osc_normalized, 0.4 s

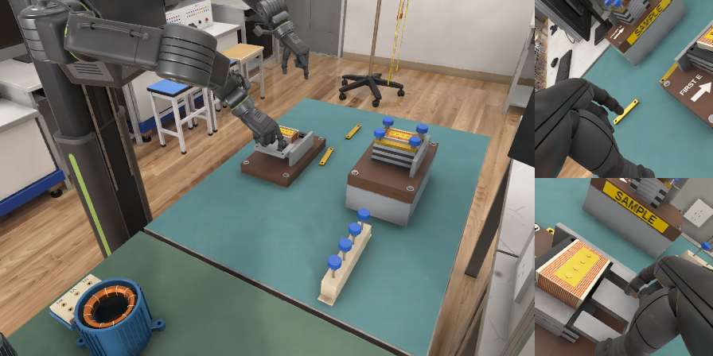R 441 24 82, 5 19 -98, 97 -26 0, 39, tips 12 4 104, 12 74 105, 5 38 53, -9 36 47, -18 35 43. L 453 290 182, 0 0 -100, -93 38 0, 46, tips 12 1 104, 13 -79 105, 5 -37 62, -9 -34 55, -18 -33 50. Base. Camera 708 -842 617, -25 77 -58, 96 28 -3

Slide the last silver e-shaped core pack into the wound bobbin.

[0.014, 0.052, 0.002, -0.021, -0.001, 0.000, 0.41, 0.000, 0.000, 0.000, 0.000, 0.000, 0.000, 0.000, 0.000, 0.000, 0.000, 0.000, 0.000, 0.000, 0.000, 0.000, 0.000, 0.000, 0.000, 0.000, 0.000, 0.000, -0.15, 0.000, 0.000, 0.000, 0.000, 0.000, 0.000, 0.000, 0.000, 0.000, 0.000, 0.000, 0.000, 0.000, 0.000, 0.000, 0.000, 0.000, 0.000]
